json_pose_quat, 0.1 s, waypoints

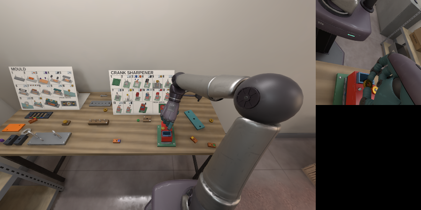R 384 85 904, -1 0 -100, -91 41 1, 6, tips 17 32 106, 18 61 108, 7 44 64, -10 43 57, -22 42 52. Base. Head 0 45. Camera 24 154 1417, 71 0 -71, 0 -100 0
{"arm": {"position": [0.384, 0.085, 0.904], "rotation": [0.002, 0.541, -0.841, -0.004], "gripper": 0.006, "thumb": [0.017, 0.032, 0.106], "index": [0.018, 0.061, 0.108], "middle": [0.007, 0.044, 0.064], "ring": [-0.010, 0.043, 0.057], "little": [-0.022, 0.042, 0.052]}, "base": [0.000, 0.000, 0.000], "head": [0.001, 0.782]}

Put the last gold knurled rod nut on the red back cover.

{"arm": {"position": [0.386, 0.084, 0.894], "rotation": [0.002, 0.557, -0.831, -0.003], "gripper": 0.000, "thumb": [0.017, 0.035, 0.104], "index": [0.019, 0.056, 0.106], "middle": [0.007, 0.044, 0.065], "little": [-0.021, 0.041, 0.053]}}
